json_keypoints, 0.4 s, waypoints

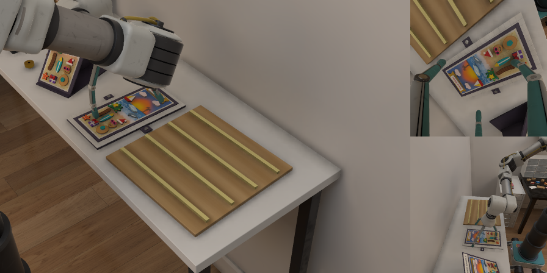R 469 176 50, 23 1 -97, -54 84 -11, 175, tips 0 -96 200, 82 48 200, -83 48 200. Base. Camera -70 -912 925, 45 62 -65, 81 -59 0
{"arm": {"points": [442.2, 174.3, 167.1, 521.4, 94.3, 61.2, 417.0, 257.4, 39.2], "thumb": [0.0, -96.4, 199.7], "index": [82.4, 47.6, 199.7], "middle": [-83.5, 48.2, 199.7]}, "base": [0.0, 0.0, 0.000]}

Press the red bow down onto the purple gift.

{"arm": {"points": [445.1, 175.1, 169.4, 524.3, 95.0, 63.5, 419.9, 258.1, 41.5], "index": [84.2, 48.6, 199.8], "middle": [-83.7, 48.4, 199.5]}, "base": [0.0, -0.1, 0.000]}
